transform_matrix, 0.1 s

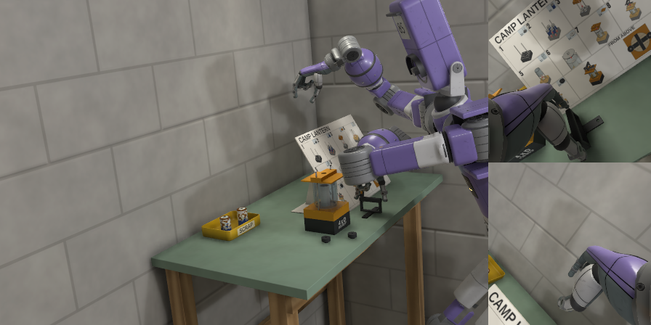R 465 -394 381, 32 -11 -94, 89 -30 34, 28, tips 16 17 124, 15 77 126, 6 44 74, -10 40 66. L 291 -211 58, 0 1 -100, -83 56 0, 58, tips 15 4 125, 15 -95 127, 7 -44 74, -10 -40 66. Base. Camera 588 1597 643, 5 -97 -23, -99 -3 -11
right matrix: 0.322 0.890 0.323 0.465 0.947 -0.302 -0.111 -0.394 -0.001 0.341 -0.940 0.381; gripper: 0.028; thumb: 0.016 0.017 0.124; index: 0.015 0.077 0.126; middle: 0.006 0.044 0.074; ring: -0.010 0.040 0.066
left matrix: -0.561 -0.828 -0.001 0.291 -0.828 0.561 0.006 -0.211 -0.005 0.004 -1.000 0.058; gripper: 0.058; thumb: 0.015 0.004 0.125; index: 0.015 -0.095 0.127; middle: 0.007 -0.044 0.074; ring: -0.010 -0.040 0.066
base: 0.000 0.000 0.000

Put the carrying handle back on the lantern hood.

right matrix: 0.322 0.890 0.323 0.465 0.947 -0.302 -0.111 -0.395 -0.001 0.341 -0.940 0.381
left matrix: -0.560 -0.828 0.002 0.290 -0.828 0.560 0.006 -0.211 -0.006 0.002 -1.000 0.053; gripper: 0.055; thumb: 0.015 0.000 0.125; index: 0.015 -0.097 0.126; ring: -0.010 -0.040 0.065
